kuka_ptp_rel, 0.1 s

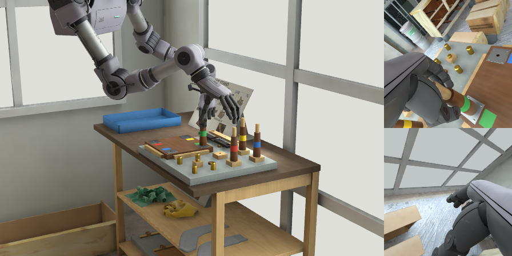R joints 22 -10 96 -10 -81 -1, 586 -210 1235, 0 0 -100, 100 0 0, 96, tips 15 -12 123, 26 105 124, 5 106 125, -16 106 122, -40 102 103. L joints -13 47 75 90 -69 -98, 277 497 1008, -1 1 -100, -32 95 2, 35, tips 15 -22 124, 23 -72 125, 5 -71 125, -12 -41 62, -27 -38 57. Torso joints 791. Base. Camera 1163 -1990 1716, -34 90 -27, 94 35 0

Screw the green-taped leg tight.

L: PTP_REL {A1 -4.33, A2 0.87, A3 3.78, A4 -0.74, A5 9.25, A6 10.15}
L: GRIP(34.7)
L: SET_little({little_x 0.2, little_y 0.7, little_z 0.9})
